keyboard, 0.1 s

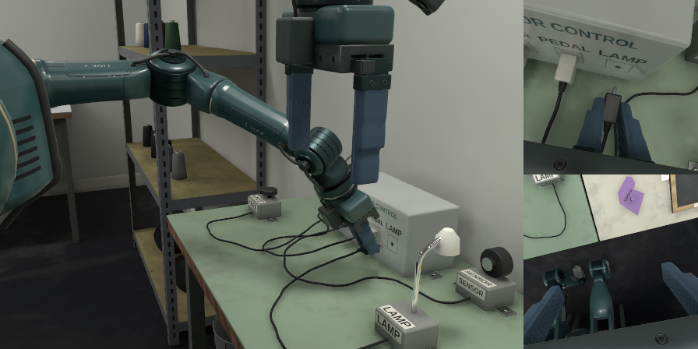R 59 106 433, 0 100 0, 36 0 -93, 110. L 188 370 818, 47 86 19, 36 1 -93, 16. Base. Camera 430, 0 28 96, 100 0 0

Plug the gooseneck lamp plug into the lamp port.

L> x16
